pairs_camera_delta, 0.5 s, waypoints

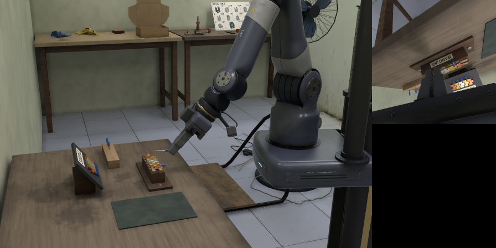R -33 65 1144, -65 74 17, 6 28 -96, 4. Camera 490, 0 -95 -32

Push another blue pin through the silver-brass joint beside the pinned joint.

position x=+15 y=+27 z=-8 rotation rx=+2.0 ry=-13.4 rz=-1.7 grip=-2
